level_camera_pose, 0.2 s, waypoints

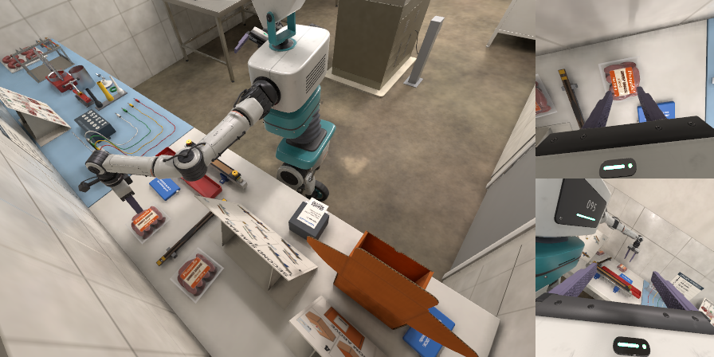R -152 628 1159, -46 10 -88, -83 -39 40, 128. L -620 828 511, -9 100 -3, -72 -4 69, 58. Base. Camera 975, -9 81 58, 99 11 0
R462657540454510412417461540128 L345707378491600497428496569058 B500500500

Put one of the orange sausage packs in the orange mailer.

L345712377493600497427497568088
